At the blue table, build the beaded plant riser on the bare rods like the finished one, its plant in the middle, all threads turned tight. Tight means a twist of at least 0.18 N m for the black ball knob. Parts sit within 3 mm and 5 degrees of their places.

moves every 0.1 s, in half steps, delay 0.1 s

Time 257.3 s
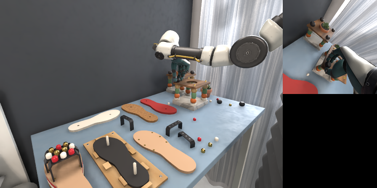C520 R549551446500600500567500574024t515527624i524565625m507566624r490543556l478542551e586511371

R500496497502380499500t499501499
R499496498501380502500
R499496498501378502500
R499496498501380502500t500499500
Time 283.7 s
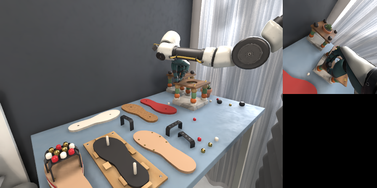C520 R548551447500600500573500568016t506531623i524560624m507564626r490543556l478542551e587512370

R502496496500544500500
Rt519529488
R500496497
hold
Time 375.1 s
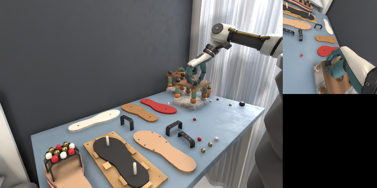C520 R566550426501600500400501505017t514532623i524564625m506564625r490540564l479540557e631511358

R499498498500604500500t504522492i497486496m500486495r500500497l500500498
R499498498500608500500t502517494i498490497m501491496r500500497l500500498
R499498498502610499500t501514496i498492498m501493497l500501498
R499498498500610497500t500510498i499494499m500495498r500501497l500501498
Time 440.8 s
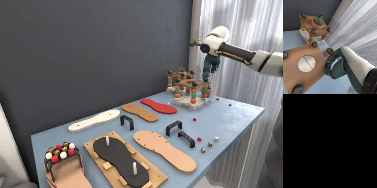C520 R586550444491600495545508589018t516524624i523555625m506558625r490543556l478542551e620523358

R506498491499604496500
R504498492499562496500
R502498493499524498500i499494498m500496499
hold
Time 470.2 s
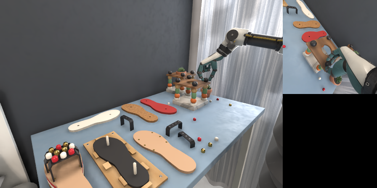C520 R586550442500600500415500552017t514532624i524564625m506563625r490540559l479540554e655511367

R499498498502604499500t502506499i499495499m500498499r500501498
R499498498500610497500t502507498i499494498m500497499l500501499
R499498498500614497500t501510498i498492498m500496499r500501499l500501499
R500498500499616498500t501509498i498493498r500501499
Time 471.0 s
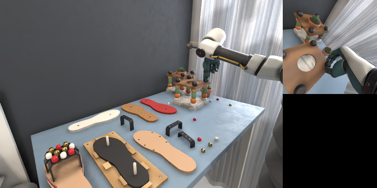C520 R586550442499600500552501585018t515530624i524564625m506563625r490543556l478542551e615524355

R500496497500582497500t501510497i499494498
Ri499495499
R503496498500508500500t502512497i499494499m500497499
Rt502515496i499493498m500496498
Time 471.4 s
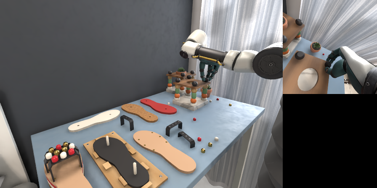C520 R585551442500600500590500543019t514530624i524563625m506563625r490543556l478542551e601518362

Rt502518495i498491497m500494498
Rt501511497i499495498m500497499
R500498497500494500500t500502500i500499500m499500500
R502498499500476500500t500498500i500502500m500502500
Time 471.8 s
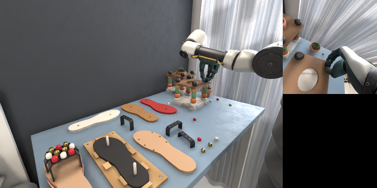C520 R586550442500600500591500542018t515530624i524563625m507563624r490543556l478542551e601518362

R502498499501434502500t500496500i500504500m500504500
R503498498501398502500
R502498496500380500500
R500496497500376500500
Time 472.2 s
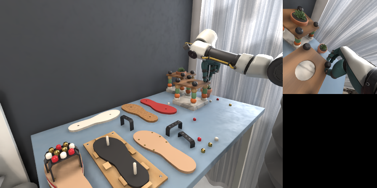C520 R586551442500600499559500581026t515525624i524567625m506566624r490543556l478542551e610523357

R499494498501378502500t500501500i500501500r500499504l500499503
R496494498502380503500m500501500
R496494498501384502500m500501501r500498507l501498506
R498494497501388502500t500499500l500499503
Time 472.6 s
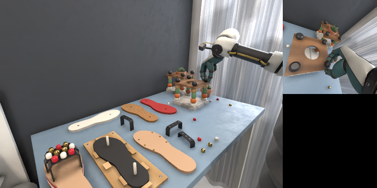C520 R586551442501600500479501598026t515526624i524568625m506567624r490542559l478541554e634524355

R498494497500394503500t500499500r500500504l500500503
R496494498500396503500r500500502l500500502
R496494498500400503500i499499500r500500502
R496494498500404503500
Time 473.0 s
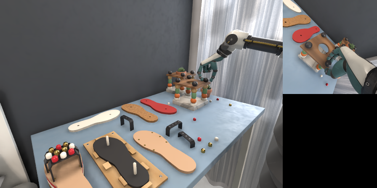C520 R586551442502600500423502564028t515525624i524569625m506568625r490541564l478540557e653513365

R496494498500404503500l501500501
R496494498500404503500
R498494497500400503500l501499501
R498494497500398503500
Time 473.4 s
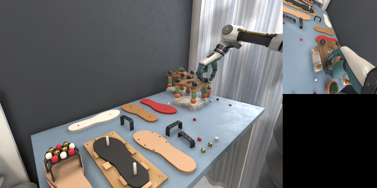C520 R586551442501600500400501494028t515525624i523568625m506568626r490541565l479540559e648507375

R499494498500396500500
R498494497500414500500
R496494495500452500500
hold
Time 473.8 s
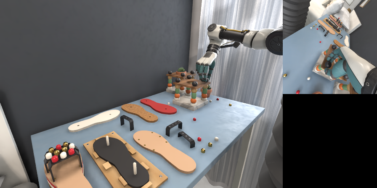C520 R586551442500600500424500435027t515525624i523568625m506568626r490541565l479539559e627502385

Rr500499501
hold
Rt500504500i500496500m500495500
R499496498500502500500t500505500
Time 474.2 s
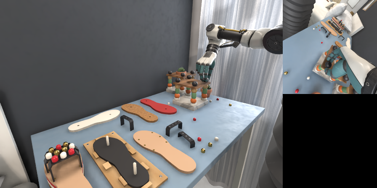C520 R586551442500600500425500433027t515525624i523568625m506568626r490540566l479539559e625501385

R499496498500510500500t500502500i500499500m500499500
R500496497500544500500t501508498i500498499m500496498r500501499
R502498496502582499500t502520493i499492497m499491495r500500497l500500498
R504496495500602500500t503528489i498487496m499486494
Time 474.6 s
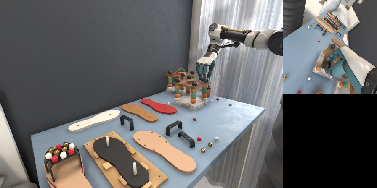C520 R585551442500600500418500443022t515528624i523565625m506565625r490540566l479539559e629502384

R502496496500602500500t504527489i498486495m499486494r500500497l501500497
R500496497500600500500t505528488i498484494m500484493r500500497
R498496497501598502500t505527489l501501497
R498496497501594502500t504524491i498486496m500486495r500500497
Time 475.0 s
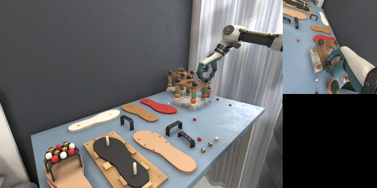C520 R586551442501600499401501511016t514532623i524564625m506564625r491540562l479539556e650507374

R500496497503594500500t504522492i497488496m499487495l500500498
R499496498502598499500t504519493i497490497m499490496r499500497l500500498
R499498498502602499500t503515496i498492498m500492497l500500498
R499498498502608499500t502512496i499493498m500494497r500501498
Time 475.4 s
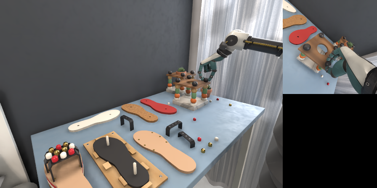C520 R586551442500600500429500570017t515532623i524564625m506563625r491540559l479539554e652514363

R500498500502614499500t501510497i499494498m500494498l500501499
R500498500499618498500t501509497m500495498r500501499l500501499
R500498500499618498500t501511497i498493498r499501499
R500498500500622497500t501515496i498492498m500494498r499501499l500501499
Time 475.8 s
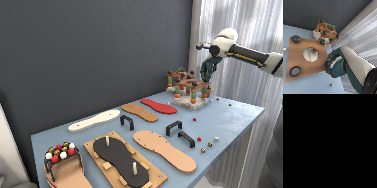C520 R586551442499600499510501599018t515530624i524564625m506563625r490541557l479541552e631525354

R500496497500620497500t502519494i498490497m500492497
R500496497500620497500r500502499
R502496499500606497500t502518494i498491497m500493497
R502496499500564497500t502517495i498492498m500494498
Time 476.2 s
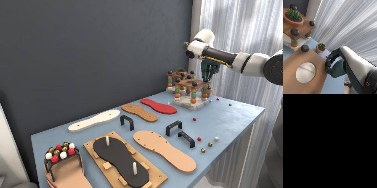C520 R585551442499600500581501558017t515530624i524563625m506562624r490542556l478541551e607522358

R503496498502524499500t502516495
Rt502515495i499493498m500495498
Rt502514496i499494498
R502496499500498500500t502513496m500496499
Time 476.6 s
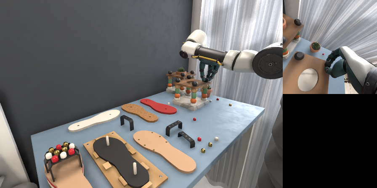C520 R586551442500600500591500541018t515530624i524563625m506562625r490543556l478541551e601518362

Rt501509498i499496499m500498499
R502496499500494500500t500502500i500499500m500499500
R502498499500482500500t500499500i500502500m500501500
R502498499500452500500t500497500i500504500m500504500
R500498497501426502500t500496500i500505500m500505500
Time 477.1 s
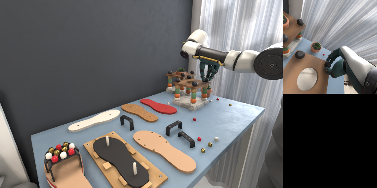C520 R586551442501600500587500549021t515528624i524564625m506563625r490543556l478541551e602518361

R502498496501414502500
R500498497500410500500
R499498498500410500500i500501500m500502500r500498503l500500503
R499496498501420502500m500502500r500498506l500499503
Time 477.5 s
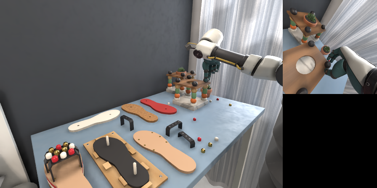C520 R586551442501600500544500590029t515524624i524569625m506568625r490543556l478541551e615525355

R499496496501452502500i500501500r500499505l501498506
Rr500500503l500499504
R498498497500498500500r500500502l500500503
R497496500r500500502l500500502
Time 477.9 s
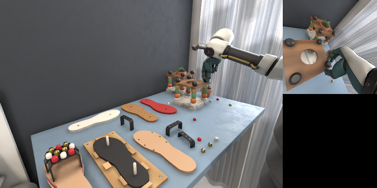C520 R586551442500600500516500599030t515524624i524570625m506569625r490541562l478540557e625526353

Rr500500502
Rr500500502
Rr500500502l501500501
hold
Rr500499501
Rr500499501l500499501
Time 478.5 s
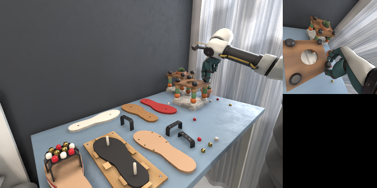C520 R586551442500600500516500599030t515524624i524570625m506569625r490540566l479539559e625526353

hold
R499498498
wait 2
R497498500t500503500i500498500m500498500
Rt500505500i500496500m500496500
Rt500505500i500496500m500496500
Rt500502500i500495500m500496500
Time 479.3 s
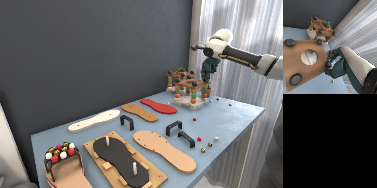C520 R586551442500600500516500599027t515526624i524568625m506568625r490540566l479539560e625526353

R499496498t500499500i500495500m500496500
R499496498i500495500m500496500
Rt500502500i500499500m500501500
R498496497500506500500t501515496i499494498m500495498r500500499l500501498
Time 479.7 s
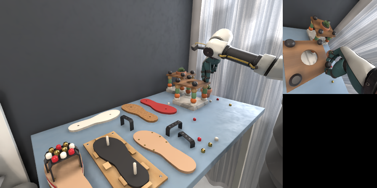C520 R586551442500600500516500599022t515526625i524563626m506563625r490540566l479539560e625526354

R498496497500530500500t503526491i498489496m499490495r500500497l501500497
R496496498500554500500t504532487i497485494m499486493l501500497
R497496500500566500500t504530488m499487494r500500497l501501497
R496496501500568500500i497484494m500486494r500500497l501500497
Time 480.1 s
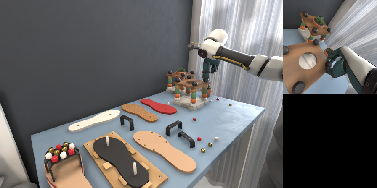C520 R585551442500600500540500592018t514530624i524563625m506563624r490540563l479539557e619525354

R497496500500570500500r500500497l500500498
R498496501502570499500t506529488r500500497l500500498
R498496501502568499500
R497496500500564500500r500501497l500501498
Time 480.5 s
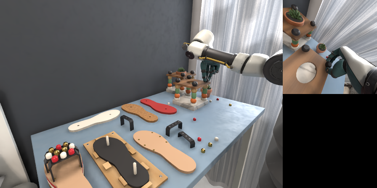C520 R585551442500600500578500562018t512530624i524562625m507563625r490540560l479540554e607522358

R497496500500540500500
hold
R499496498t509529488m498485493r499501499l500501499
hold
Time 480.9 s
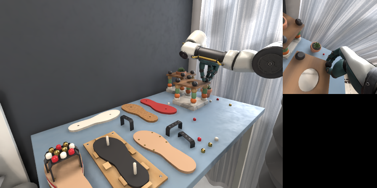C520 R585551442500600500591500542018t511530624i524562625m507563625r490541558l479540552e601518362

hold
R499496498500496500500t506521493i498489496m500489495r500501499
R499496498500488500500t501506499i499497499m501497499r501500500
R499496498500460500500t499499500i500501500m501501500
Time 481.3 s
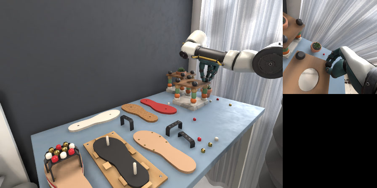C520 R585551442500600500590500544018t513530624i524563625m505563625r490542557l478541552e601518362

R499496498500432500500t499497500i500503500m501504500r500499500
R500498497500416500500t500495500i500505500m500505500r499500501l500499501
R502498496501410502500t501494500i500506500m500506500r500498503l500500503
R502496496501410502500t502496500i500504500m500504500r500499506l500499503
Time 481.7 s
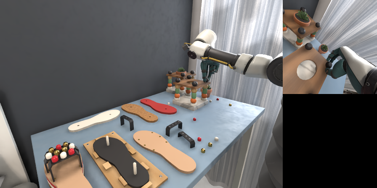C520 R585551442500600500560500580027t512526624i524567625m506568625r490541557l478541552e609523357

R502496496500416500500t502499500m501501500r500500504
R499496496500448500500r500500503l501498503
R499496496500478500500t501501500r500500502l501498503
Rr500500502
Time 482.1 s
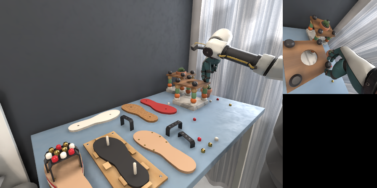C520 R585551442500600500516500599031t514523624i524570625m507570625r490540563l479539556e624526354

Rr500500502l500500502
Rr500500502
hold
Rl500500501
hold
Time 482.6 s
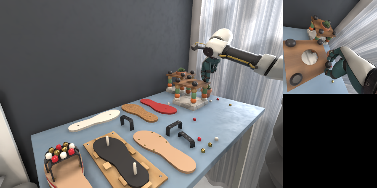C520 R585551442500600500515500599031t514524624i524570625m507570625r490540566l479539559e625526354

hold
Rt501504500i500496500m500496500
hold
Ri500496500m500496500
Rt500503500i500496500m500496500
Rt500503500i500496500m500496500
Rt500503500i500496500m500501500
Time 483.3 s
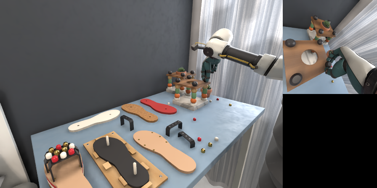C520 R585551442500600500515500599022t515528624i524564625m507565625r490540566l478539559e625526354

Rt500505499i499498499m499498499
Rt501516495i499493498m499492497r500501498l501501498
Rt502521493i498491497m499489496r500500497
Rt502517495i499492497m500492497l501501497
Rt502519494i499490497m500492497r500500497
Rr500500497l500500498
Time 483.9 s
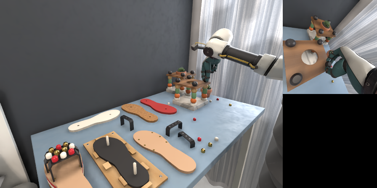C520 R585551442500600500515500599018t515530624i524563625m506563625r490540563l479540556e625526354

Rt502520493i498490497m500490496r500500497l500500498
Rr500500497l500500498
hold
R499498498500504500500r500501497l500501498
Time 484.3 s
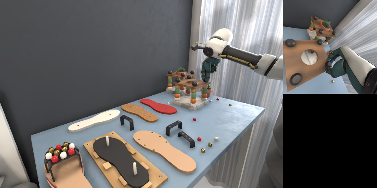C520 R585551442500600500515500599018t515530624i524563625m506563625r490540560l479540554e625526354

R499498498500528500500
R497498500500552500500
R497498500500566500500t503522492i498489496r499501499l500501499
R497498500502568499500t505525491i498488496m499488495l500501499
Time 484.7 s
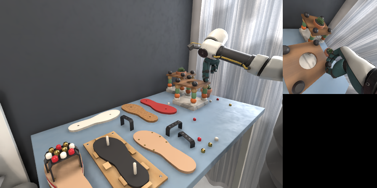C520 R585551442500600500539500592017t513530624i524562625m506563625r491541557l479541552e619525354

R499498498502568499500t507527490i498487496m499486495r499501499l500501499
R500498500500568500500t508529488i498487495m499485494r500501499
R502498499500568500500t510529489r500502499
R500498497499566498500t511529488
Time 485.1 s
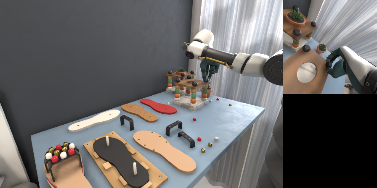C520 R585551442500600500573500568016t510531623i524561625m506564625r490542556l478542551e607522358

R500498497499542498500
R500498497500518500500t514529488i497489496
hold
hold
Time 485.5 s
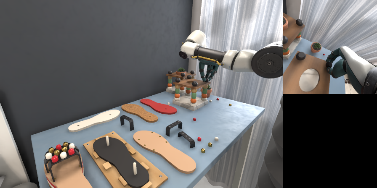C520 R585551443500600500591500542016t508531623i524560624m506564625r490543556l478542551e601517362

R502498496500498500500t512522492i498491497m499488495
R501498494500488500500t504508498i499497499m500496498
R501498494500456500500t500499500i500501500m500501500
R501498494498424501500t499497500i500503500m500503500
